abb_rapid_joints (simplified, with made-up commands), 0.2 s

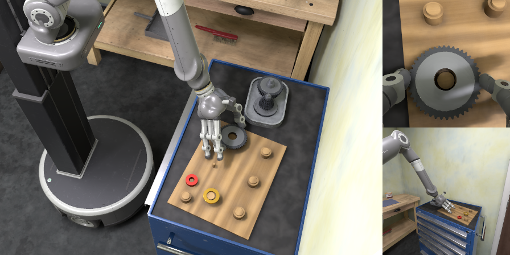R joints -10 45 -20 115 13 -17 109, 691 -133 43, 57 -27 -78, -41 -91 2, 90, tips 0 -59 176, 30 101 174, 0 54 178, -30 101 174. Torso joints 925. Base. Camera 739 -867 1210, -13 52 -84, 97 25 0
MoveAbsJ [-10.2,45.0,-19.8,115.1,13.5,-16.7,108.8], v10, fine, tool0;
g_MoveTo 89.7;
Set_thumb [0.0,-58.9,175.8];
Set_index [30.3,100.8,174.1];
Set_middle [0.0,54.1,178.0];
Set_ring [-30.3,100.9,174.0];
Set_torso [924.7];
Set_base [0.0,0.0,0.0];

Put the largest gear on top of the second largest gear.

MoveAbsJ [-10.5,43.9,-20.2,115.5,13.4,-16.1,108.3], v40, fine, tool0;
g_MoveTo 74.8;
Set_thumb [0.0,-33.1,173.0];
Set_index [30.3,99.3,174.9];
Set_middle [0.0,14.9,170.0];
Set_ring [-30.3,99.4,174.9];
Set_base [-0.1,0.0,0.0];
